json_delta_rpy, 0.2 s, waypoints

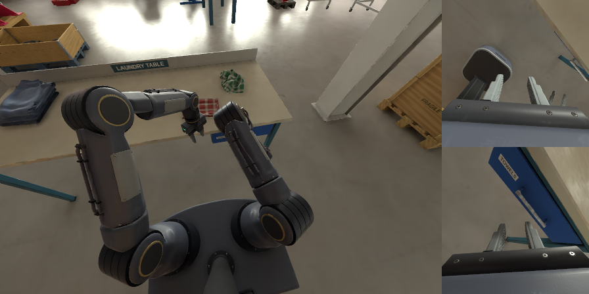R 494 -274 780, 70 4 -71, 60 -57 56, 36. L 501 10 964, -7 -5 -100, 61 -79 0, 46. Base. Head -12 57. Camera 42 -14 1569, 53 -11 -84, -20 -98 0

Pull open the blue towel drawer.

{"right": {"position": {"x": 18.5, "y": -12.5, "z": -17.3}, "rotation": {"roll": -5.7, "pitch": -4.1, "yaw": 4.7}}, "left": {"position": {"x": -2.9, "y": 16.2, "z": 4.0}, "rotation": {"roll": 0.8, "pitch": -1.0, "yaw": 7.9}}}
